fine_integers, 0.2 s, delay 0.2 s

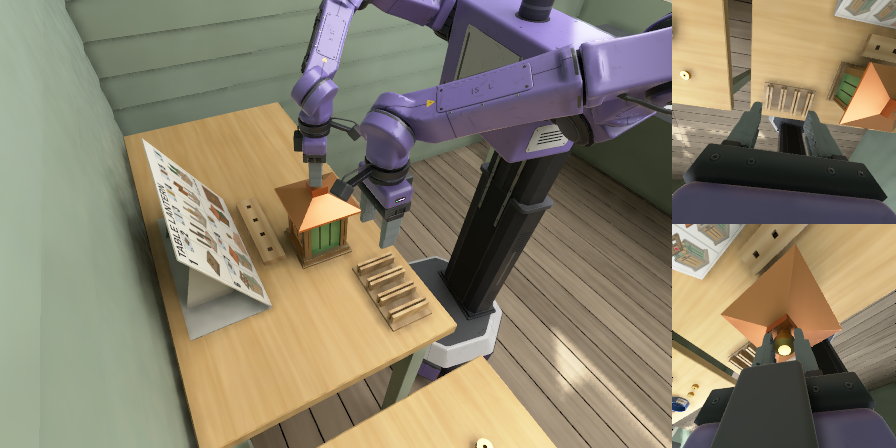R 523 12 233, 0 0 -100, -32 -95 0, 29. L 479 266 302, 0 0 -100, 14 -99 0, 60. Base. Camera 708 697 806, -23 -66 -72, -95 31 2
52305,1213,23268,-30991,5015,3,2892,47856,26642,30233,-31333,-2180,-13,5972,0,0,0

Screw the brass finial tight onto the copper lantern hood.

52250,1310,23157,-24061,20176,-14,2523,47902,26670,30210,-31325,-2171,-9,5972,-18,-1,2
